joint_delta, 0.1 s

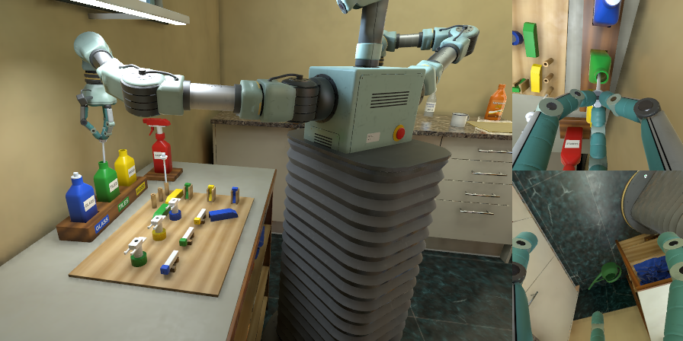R joints 0 116 15 126 -93 104 96, 306 -387 312, 0 0 -100, 0 100 0, 142, tips 0 -82 147, 71 41 147, -71 41 147. L joints 95 74 -74 65 -153 138 27, 429 648 258, 2 6 -100, 0 100 6, 7, tips 0 11 146, 10 -5 146, -11 -5 146. Torso joints 393. Base. Camera -569 703 494, 80 -48 -36, -51 -86 2

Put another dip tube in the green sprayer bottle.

R501500500500500501500500 L498452429356579444458493t500490495i488508493m510507494 B500500500
